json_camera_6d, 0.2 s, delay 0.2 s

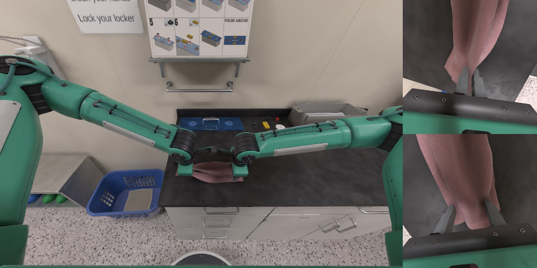R 140 163 589, 0 59 81, 1 -81 59, 56. L -53 149 560, 0 57 82, 0 82 -57, 8. Base. Head 0 41. Camera 536, 0 -75 -66
{"right": {"position": [0.140, 0.163, 0.589], "rotation": [-1.000, -0.006, 0.007, 0.009, -0.807, 0.591], "gripper": 0.056}, "left": {"position": [-0.053, 0.149, 0.560], "rotation": [1.000, 0.004, -0.003, -0.005, 0.824, -0.567], "gripper": 0.008}, "base": [0.000, 0.000, 0.000], "head": [0.002, 0.720]}

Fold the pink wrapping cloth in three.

{"right": {"position": [0.141, 0.168, 0.589], "rotation": [-1.000, -0.007, 0.004, 0.008, -0.817, 0.576], "gripper": 0.048}, "left": {"position": [-0.053, 0.149, 0.560], "rotation": [1.000, 0.004, -0.003, -0.004, 0.825, -0.565], "gripper": 0.006}, "base": [0.000, 0.000, 0.000], "head": [0.002, 0.720]}
